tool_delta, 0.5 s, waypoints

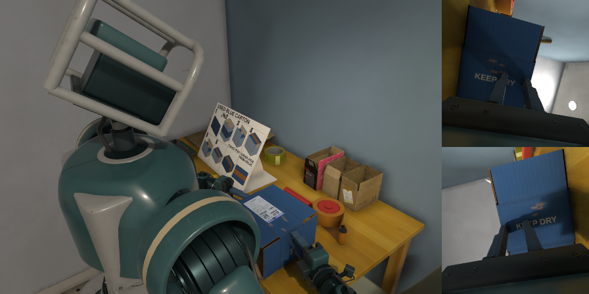R 168 648 624, -32 -1 95, 1 100 1, 30. L 39 650 819, 77 1 -63, 1 -100 0, 30. Base. Camera 756, -3 46 88, 100 7 0

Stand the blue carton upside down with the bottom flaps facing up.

R503476508495499518499 L505525504504499483501 B500500500
